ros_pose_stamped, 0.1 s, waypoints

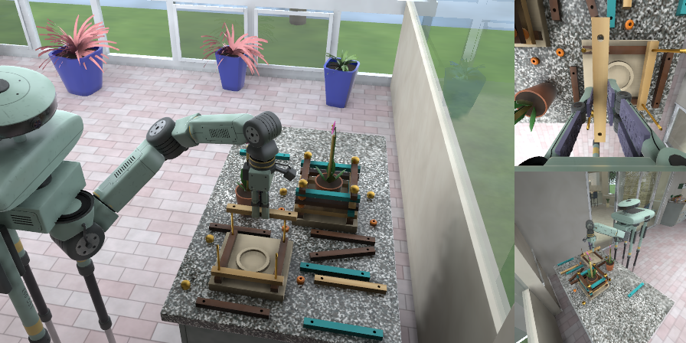R 720 100 179, 0 0 -100, -2 -100 0, 19. Base. Camera 867 -796 967, -14 79 -59, 98 18 0
pose: {position: {x: 0.7202, y: 0.1004, z: 0.1791}, orientation: {x: -1.000, y: 0.008, z: 0.000, w: 0.002}}
gripper: {position: 0.0189}
base: {forward: 0.0000, left: 0.0000, turn_left: 0.000}

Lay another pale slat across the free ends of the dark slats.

pose: {position: {x: 0.7101, y: 0.1191, z: 0.1776}, orientation: {x: -1.000, y: 0.009, z: 0.001, w: 0.001}}
gripper: {position: 0.0001}
base: {forward: 0.0003, left: 0.0003, turn_left: 0.000}
